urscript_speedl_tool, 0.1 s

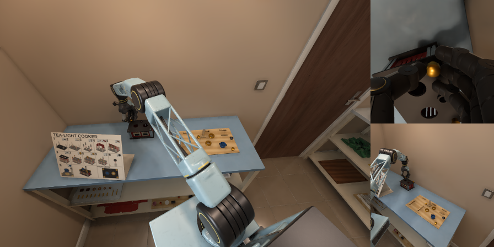R -438 761 820, 1 100 0, 30 0 95, 19, tips 0 -21 175, 30 12 175, 0 21 179, -30 11 176. Base. Camera 1756, 0 70 71, 100 0 0

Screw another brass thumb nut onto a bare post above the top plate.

speedl(in_tool([0.000, -0.004, -0.001, -0.01, 0.00, -0.54]), a=5)
rq_move(224)
set_thumb([0.000, -0.030, 0.005])
set_index([0.000, 0.000, 0.000])
set_middle([0.000, 0.031, 0.005])
set_ring([0.000, 0.000, 0.000])
set_base([0.000, 0.000, 0.00])
